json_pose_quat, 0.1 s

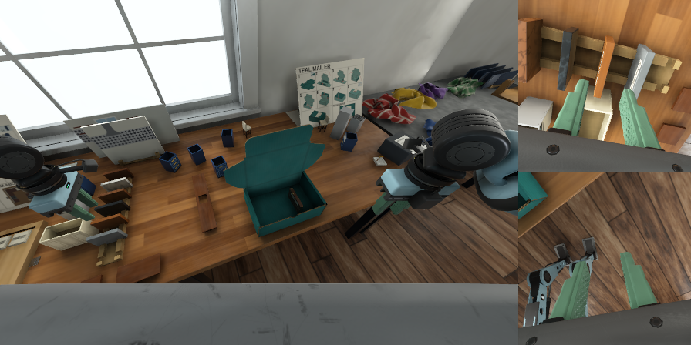R 365 -308 987, -1 -1 -100, 0 -100 1, 34. L 397 477 920, -1 0 -100, -93 -36 1, 34. Base. Head 0 50. Camera 165 0 1360, 64 0 -77, 0 -100 0
{"right": {"position": [0.365, -0.308, 0.987], "rotation": [0.004, 1.000, 0.001, -0.004], "gripper": 0.034}, "left": {"position": [0.397, 0.477, 0.920], "rotation": [0.001, 0.825, -0.566, -0.005], "gripper": 0.034}, "base": [0.000, 0.000, 0.000], "head": [0.000, 0.873]}

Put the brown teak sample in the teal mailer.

{"right": {"position": [0.365, -0.307, 0.987]}, "left": {"position": [0.400, 0.475, 0.881], "rotation": [0.001, 0.825, -0.565, -0.005]}}
